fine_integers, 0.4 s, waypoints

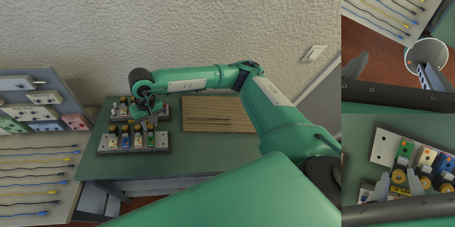R 459 -57 118, -1 -1 -100, -21 98 0, 34. L 383 449 290, 0 0 -100, 0 -100 0, 110. Base. Head -20 49. Camera 128 -25 561, 62 -23 -75, -34 -94 0
45893,-5697,11830,3292,-31148,71,3417,38259,44862,28954,31399,12,-34,11000,0,0,0,-3498,8493

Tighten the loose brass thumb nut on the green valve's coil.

45960,-5682,11789,17394,-26066,40,3417,38267,44899,28928,31410,12,-18,11000,12,39,3,-3495,8492
